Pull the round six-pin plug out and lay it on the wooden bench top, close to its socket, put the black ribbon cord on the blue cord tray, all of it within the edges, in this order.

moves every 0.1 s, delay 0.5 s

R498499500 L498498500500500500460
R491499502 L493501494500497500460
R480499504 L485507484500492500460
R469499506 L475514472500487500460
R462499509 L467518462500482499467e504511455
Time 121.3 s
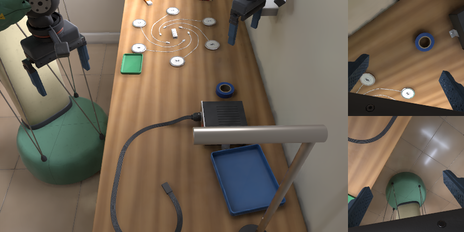C549 R435628391500600500431500428110e318580343 L553645460500600500431500428110e531567584

R462499509e473501501 L462522456500480499500e503512448
R469499507e479496501 L462523455500479500500e500515447
R482497505 L463522456500478500500e498516446
R492501504 L462527456500478500500e496520444
L463523456499479500500e494518447
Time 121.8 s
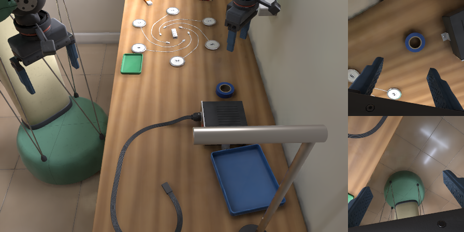C549 R426628393500600500431500428110e312580342 L546650452500600500442500419059e532569578

L463523457499479500500e492519447
L468518464499482500500
L476513474500487500500
L487506486500492500500
R499498503 L494502495
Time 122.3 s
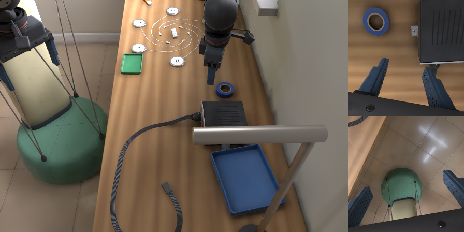C549 R416628395500600500431500428110e301579343 L527663428500600501477501403054e532575554

hold
hold
hold
hold
hold
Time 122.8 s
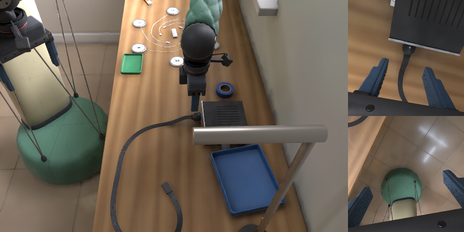C549 R415628395500600500431500428110e301579343 L514671413500600501502501400054e528582535

R500498502 L500497503
hold
hold
R500498502
hold
